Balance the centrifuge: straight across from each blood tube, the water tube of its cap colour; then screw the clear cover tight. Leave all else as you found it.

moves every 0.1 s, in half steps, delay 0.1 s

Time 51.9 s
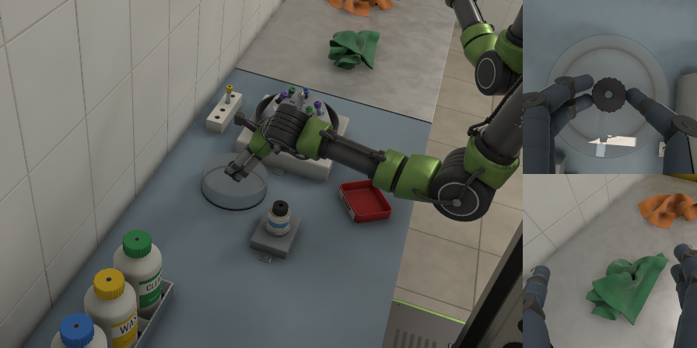C541 R606682664464554576591504541126t500425646i512574647m488574647e661673547 L516729515453587516532500595032t500525645i512476646m488476647e611671447

Lt500499500i500501500
Lt500488496i500507498m500509498
Lt500477491i500514495m500516495
Li500515495
Li500515495m500517495
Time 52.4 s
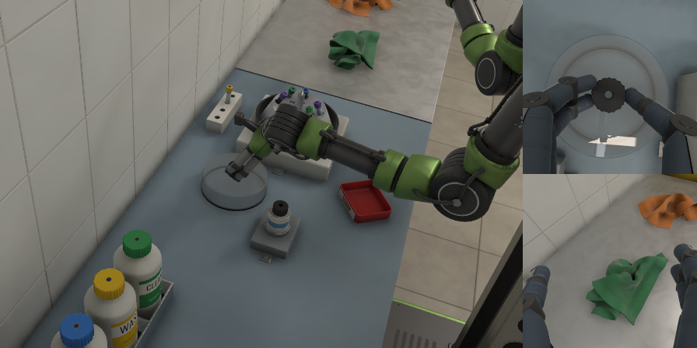C541 R606682664464554576591504541126t500425646i512574647m488574647e661673547 L516729515453587516532500595028t500522645i512478646m488477647e611671447

Lt500480492i500516494m500518494
Lt500479492i500517494m500519494
Lm500519493
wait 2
R501494497 L501494497
R501484497e500486500 L501484497t500478491i500518494m500520493e498484501
R501466497e500468500 L501466497t500477491e498468501
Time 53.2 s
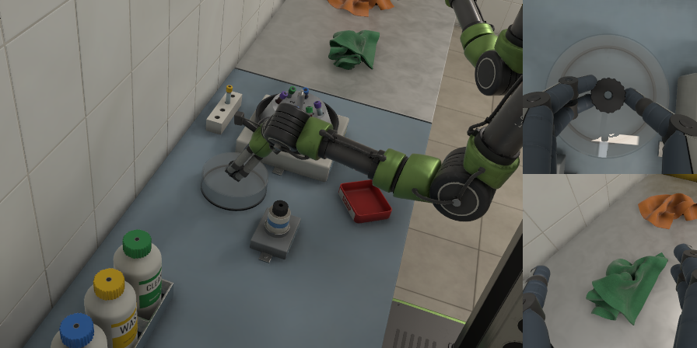C541 R606682664464554576591504541126t500425646i512574647m488574647e661673547 L516729515453587516532500595027t500522644i512479646m488477646e611671447

R501448497e499452503 L502448499t500477490i500519493e498452501
R501432497e500444504 L502432499m500521492e498444501
R502430499e500442504 L504428499t500475489i500520492m500522492e500442500
R502432499e499442503 L501432497t500474489i500521492m500523492e498442501
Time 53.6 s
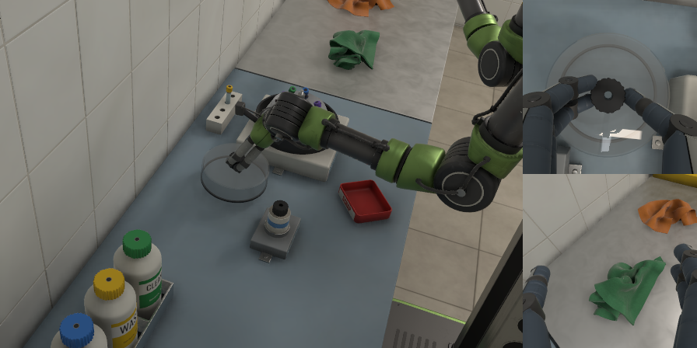C541 R606674664464554576591505541126t500425646i512574647m488574647e661667547 L516721515453587516532500595026t500521644i512479646m488477646e611666447

R502438499e499442503 L501438497m500523491e498442501
R501440497e500442500 L501440497e498442501
R501440497e500442500 L501440497e498442501
R501442497e500442500 L502442499e498442501
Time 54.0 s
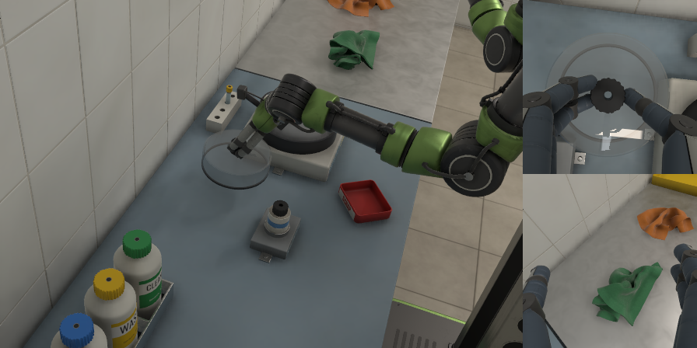C541 R606664665464554576591504541126t500425646i512574647m488574647e661658548 L516711515453587516532500595026t500521644i512479646m488477646e611657447

R503448497e499442498 L502448499e498442501
R503460497e501448497 L502460499e496448501
hold
hold
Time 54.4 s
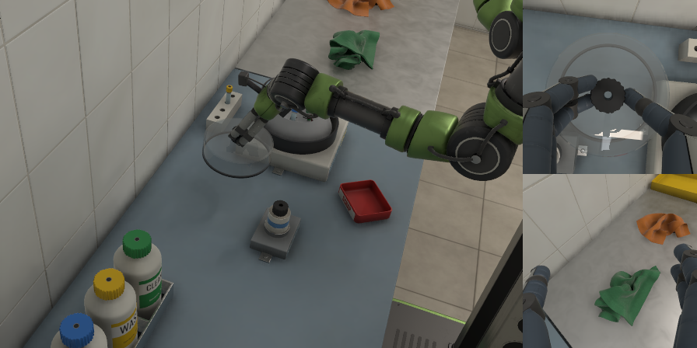C541 R606657664464554576591504541126t500425646i512574647m488574647e661649547 L516704515453587516531500595026t500521644i512479646m488477646e611648447

hold
L501496497
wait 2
L507476501500498500500
L513454512500494500500
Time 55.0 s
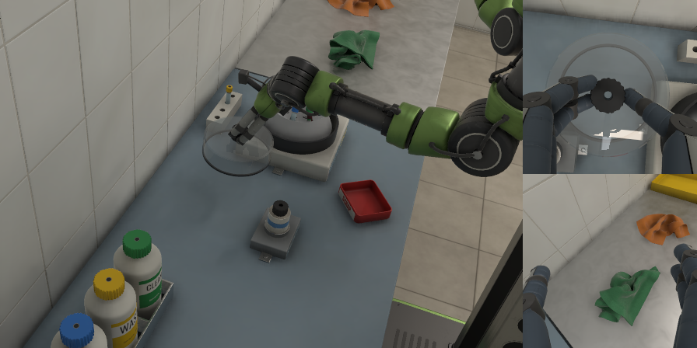C541 R606656664464554576591504541126t500425646i512574647m488574647e661647547 L516703515453587516532500595026t500521644i512479646m488477646e611646447

L529432534499484498500
L547422557497474499500
L564424580497466499500
L579430595497462499500
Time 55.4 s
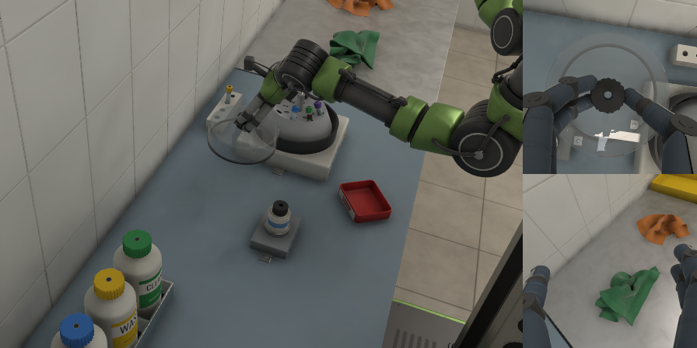C541 R606656664464554576591504541126t500425646i512574647m488574647e661647547 L519695519452587512525501597026t500521644i512479646m488477646e613646447

L586444606500464500500
L589456609500470500500
L590470611500476500500
L590478611500484500500
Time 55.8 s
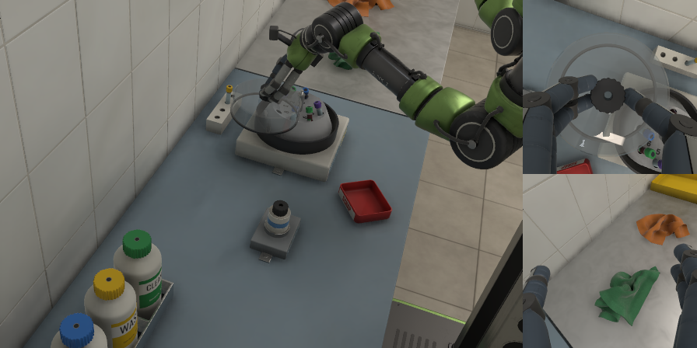C541 R607656664464554576591504541126t500425646i512574647m488574647e661647547 L531686534451587501507502600026t500521644i512479646m488477646e614646452

L590488606502490499500
L587492603502494499500
L576498588
L563498572
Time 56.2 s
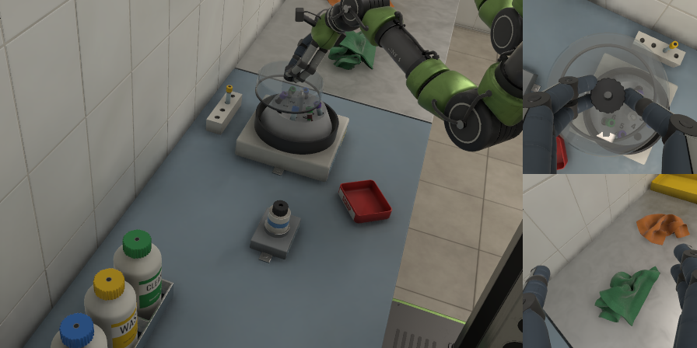C541 R606656665464554576591504541126t500425646i512574647m488574647e661647547 L544684552451587497499503600026t500521644i512479646m488477646e614644460

L542498546
hold
L509498507
hold
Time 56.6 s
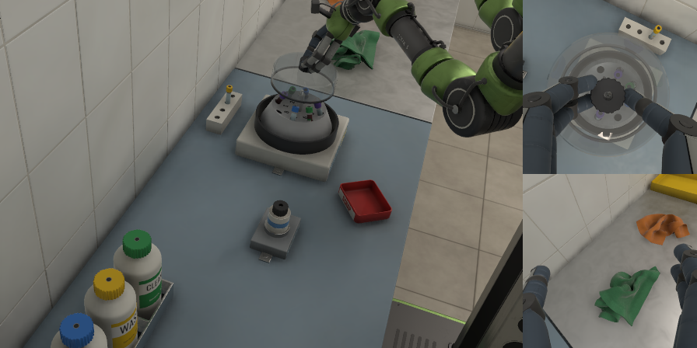C541 R607656665464554576591504541126t500425646i512574647m488574647e661647547 L552684561451587497498502600026t500521644i512479646m488477646e614642466

hold
hold
L499518498499500498500
L499538498499498496500
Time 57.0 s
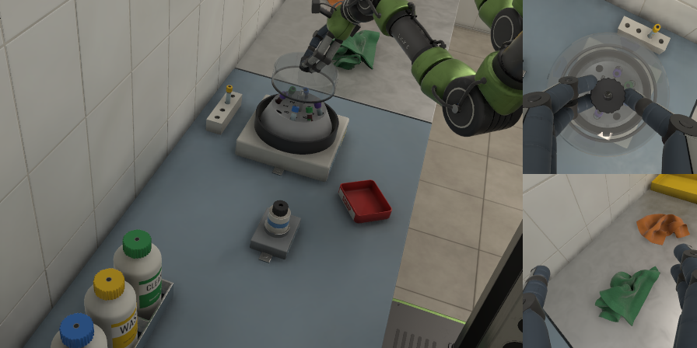C541 R606656664464554576591504541126t500425646i512574647m488574647e661647547 L552684561452587497498502600026t500521644i512479646m488477646e614642466

L499560498
L499570498499498496500
L499566498t500475489i500522491m500524490
L501552497
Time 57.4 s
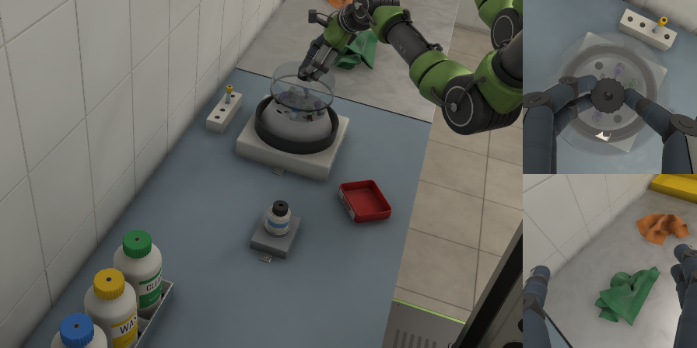C541 R606656664464554576591504541126t500425646i512574647m488574647e661647547 L552692562453588496498503600026t500521644i512479646m488477646e613642467

L501540497
L501530497
L501520497
hold
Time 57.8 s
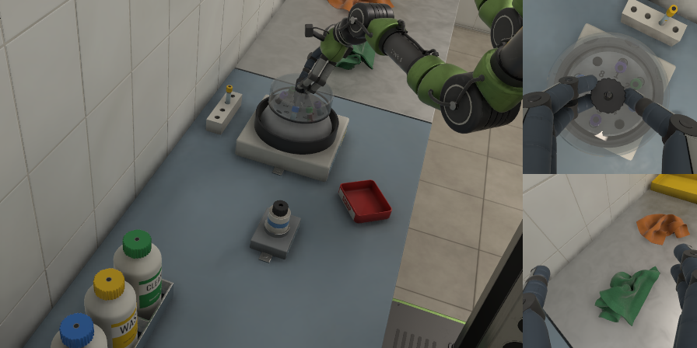C541 R606656664464554576591504541126t500425646i512574647m488574647e661647547 L552700562454589496497504600026t500521644i512479646m488478646e613642467

hold
hold
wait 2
L501500497500508500500
L503500497500516500500
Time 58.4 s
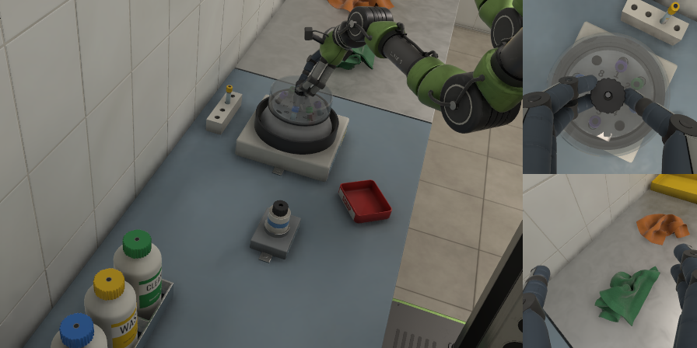C541 R606656664464554576591504541126t500425646i512574647m488574647e661647547 L552701562454589496497503600026t500521644i512479646m488478646e613642467

L502500495500530500500
L502500495500540500500
L502500495500546500500
L501500493500550500500
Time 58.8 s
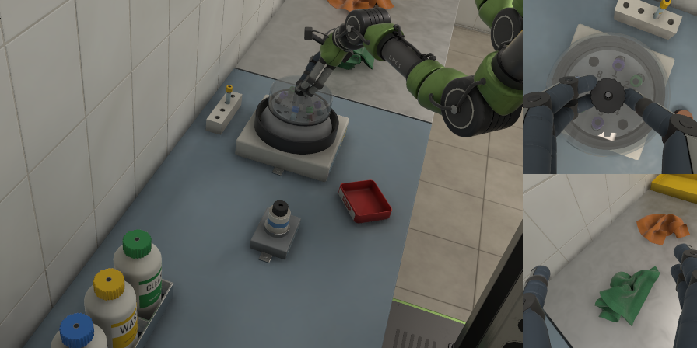C541 R606656664464554576591504541126t500425646i512574647m488574647e661647547 L552701562454589502510503599026t500521644i512479646m488478646e613643465

L501500493500550500500
L501500493500552500500
L501500493500552500500
L501500493500552500500t500476490
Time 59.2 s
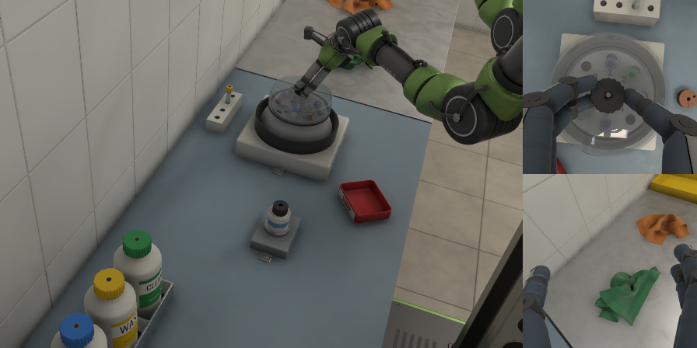C541 R607656664464554576591504541126t500425646i512574647m488574647e661647547 L552701561456589514536503593026t500521644i512479646m488478646e613643462

L500500494500552500500
L500500494500550500500
L500500494500550500500
L500500494500552500500
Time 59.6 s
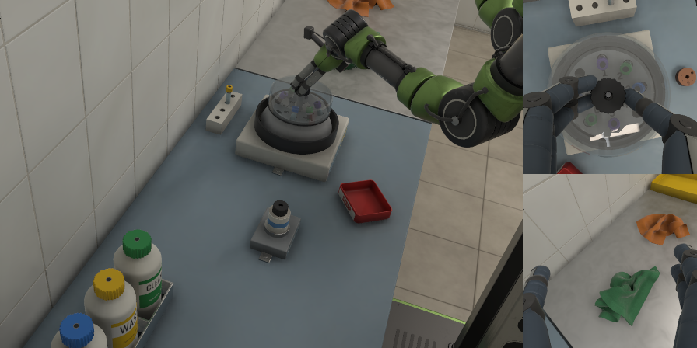C541 R606656664464554576591504541126t500425646i512574647m488574647e661647547 L552701561461588526560503580026t500522644i512479646m488478646e611643461

L500500494500552500500
L500500494500552500500
L500500494500550500500
L500500494500550500500
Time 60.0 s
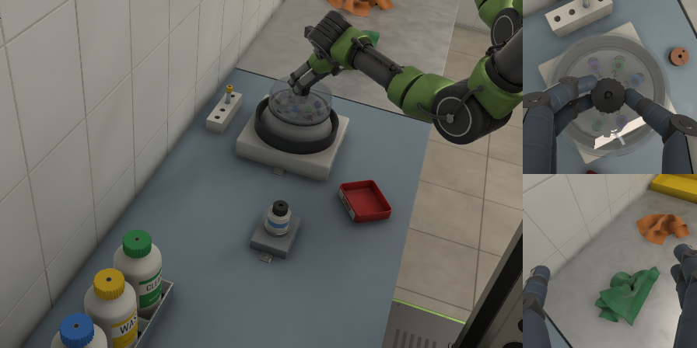C541 R606656664464554576591504541126t500425646i512574647m488574647e661647547 L552701561469588535579503561026t500521644i512479646m488478646e608642462

L500500494500550500500
L498500494497552499500
L498500494497552499500
L498500494498552501500
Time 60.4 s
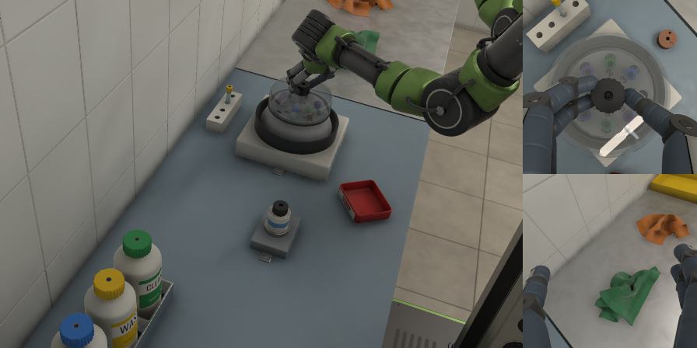C541 R606656664464554576591504541126t500425646i512574647m488574647e661647547 L552701561480588543593503537026t500521644i512479646m488478646e603640465

L498500494500550500500
L498500494500550500500
L498500494500550500500
L498500494498550501500
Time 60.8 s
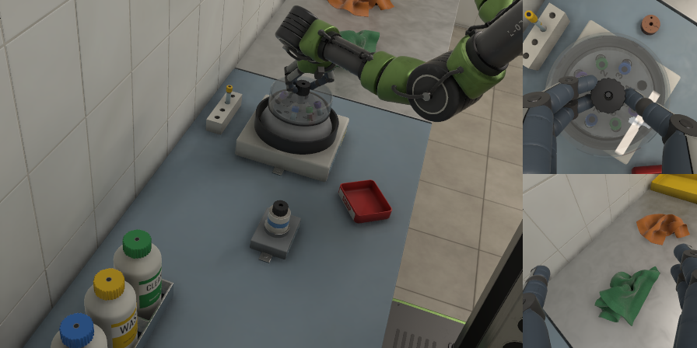C541 R607656664464554576591504541126t500425646i512574647m488574647e661647547 L552701561493588546599503511026t500521644i512479646m488478646e597637470

L496500495498550501500
L496500495498548501500
L498500494500536500500
hold
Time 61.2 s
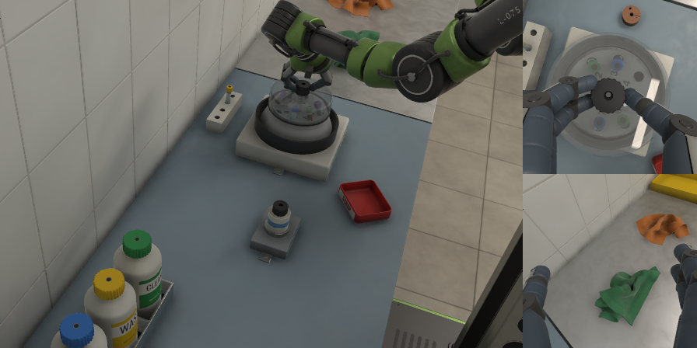C541 R607656664464554576591505541126t500425646i512574647m488574647e661647547 L552701561505589546599503484026t500522644i512479646m488478646e590632476

hold
hold
hold
hold
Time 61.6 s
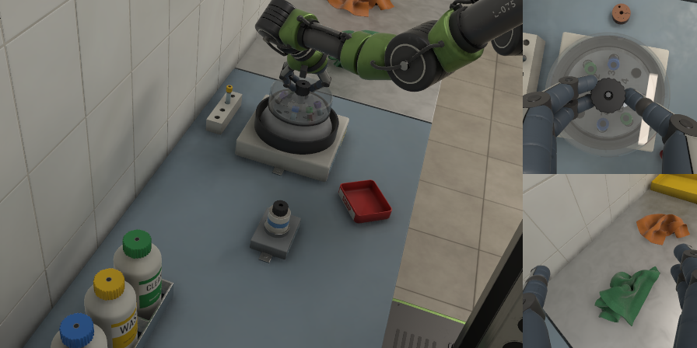C541 R606656665464554576591504541126t500425646i512574647m488574647e661647547 L552701561510588546597503475026t500522644i512479646m488478646e587629479

Lt500487496i500512496m500512496
Lt500501500i500501500m500501500
L500500496498496501500t500501500i500499500m500499500
L500500496496492501500t500502500i500498500m500498500
L504498499489476504500t500503500i500497500m500497500
L504494500480454508500i500497500m500497500
L506492504471422507500t500502500m500496500
